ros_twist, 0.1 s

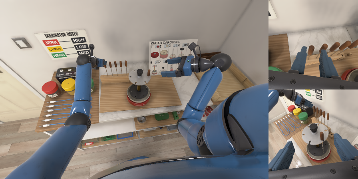R 476 -331 1278, 62 61 -49, 70 -71 0, 94. L 785 -17 1144, 64 -39 -67, -52 -85 0, 32. Base. Camera 100 -23 1709, 56 -19 -81, -32 -95 0

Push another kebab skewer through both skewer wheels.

right_twist: {linear: {x: 0.000, y: 0.000, z: 0.000}, angular: {x: 0.00, y: 0.00, z: 0.00}}
right_gripper: {position: 0.094}
left_twist: {linear: {x: -0.003, y: -0.003, z: -0.003}, angular: {x: -0.05, y: 0.03, z: 0.10}}
left_gripper: {position: 0.032}
cmd_vel: {linear: {x: 0.000, y: 0.000}, angular: {z: 0.00}}
